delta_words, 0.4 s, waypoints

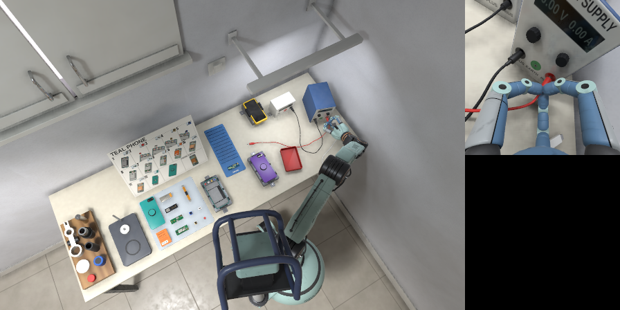R 548 1554 842, -35 47 81, 91 -3 42, 3, tips 0 -8 133, 8 5 131, -10 7 133. Base. Camera 1596, 1 92 38, 100 -1 0

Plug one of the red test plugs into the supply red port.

R left 2 up 1 away 9 tipaway 1 close 3t500503497i500500500m503497498 B500500500
